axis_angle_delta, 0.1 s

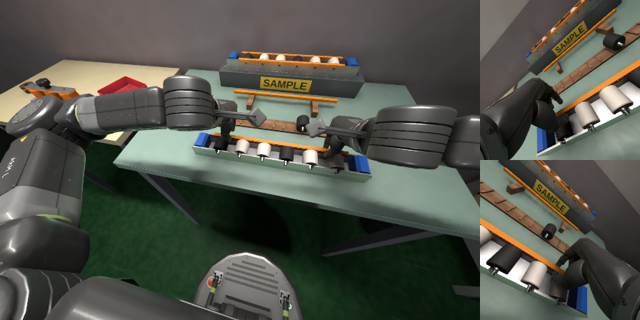R 473 -130 44, 11 1 -99, 99 0 11, 4, tips 15 32 125, 16 57 126, 7 45 63, -10 43 56, -22 42 51. L 470 136 55, 11 1 -99, -99 0 -11, 13, tips 15 -27 124, 15 -67 126, 7 -42 72, -10 -40 64, -22 -40 56. Base. Camera 163 19 386, 55 17 -82, 23 -97 -4

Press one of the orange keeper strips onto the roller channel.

right position: 0.3 0.0 1.7; gripper: 1.3; thumb: 0.0 -0.8 0.0; index: -0.1 1.0 -0.1; middle: 0.0 -0.1 0.4; ring: 0.0 -0.2 0.4; little: 0.0 -0.1 0.2
left position: 0.6 0.0 1.4; gripper: 1.7; thumb: 0.0 0.3 0.0; index: -0.1 -0.3 0.0; middle: 0.0 0.0 0.2; ring: 0.0 0.0 0.2; little: 0.0 0.0 0.2
base: 0.0 0.0 0.0
